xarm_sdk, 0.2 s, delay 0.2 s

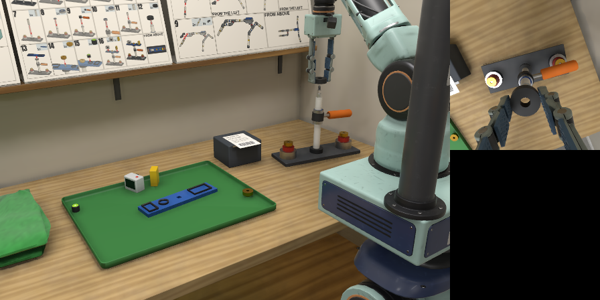R 568 -275 270, 1 0 -100, -19 -98 -1, 43. Base. Camera -451 705 568, 79 -49 -36, -53 -85 -2
arm.set_servo_cartesian([568.4, -275.2, 269.5, -179.7, -0.3, -10.8])
arm.set_gripper_position(263)
base.move(0.0, 0.0, 0.0)

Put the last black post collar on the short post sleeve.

arm.set_servo_cartesian([568.4, -275.4, 253.1, -179.8, -0.3, -10.9])
arm.set_gripper_position(205)
